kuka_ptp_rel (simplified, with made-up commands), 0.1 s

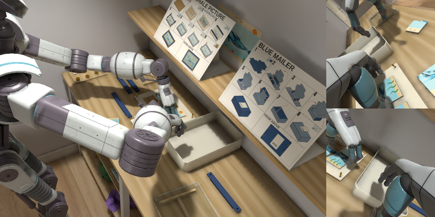R joints 102 60 -122 118 32 -51 85, 619 -263 133, 0 1 -100, 100 1 0, 76, tips 21 9 153, 34 106 155, 9 106 155. L joints 58 15 -51 75 64 -74 -53, 719 -60 73, 9 10 -99, 2 99 11, 77, tips 21 -9 153, 33 -107 154, 9 -106 154. Torso joints 548. Base. Camera -12 -1177 1342, 39 62 -68, 87 -50 5

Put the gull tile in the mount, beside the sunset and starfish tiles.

R: GRIP(76.4)
L: PTP_REL {A1 0.10, A2 0.10, A3 0.10, A4 0.32, A5 0.06, A6 -0.26, A7 0.21}
L: GRIP(76.2)
